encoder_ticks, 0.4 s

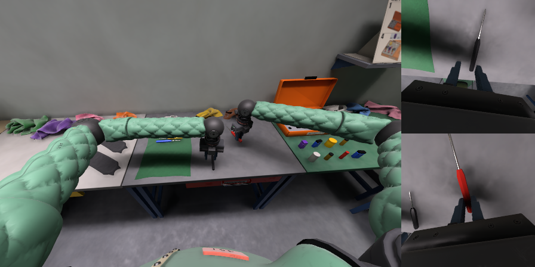R joints 72 58 -86 116 76 -84 36, 678 -285 860, 0 0 -100, 37 -93 0, 15. L joints 72 21 -90 119 72 -93 89, 546 -97 868, 0 0 -100, -15 -99 0, 34. Torso joints 678. Base. Head -5 44. Camera 145 -11 1440, 71 -6 -70, -9 -100 0
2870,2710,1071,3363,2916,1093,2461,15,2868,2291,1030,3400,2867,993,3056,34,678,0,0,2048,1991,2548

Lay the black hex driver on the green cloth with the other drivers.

2889,2707,1056,3348,2929,1098,2249,0,2850,2274,1022,3394,2846,998,3105,37,679,0,0,2048,1991,2548
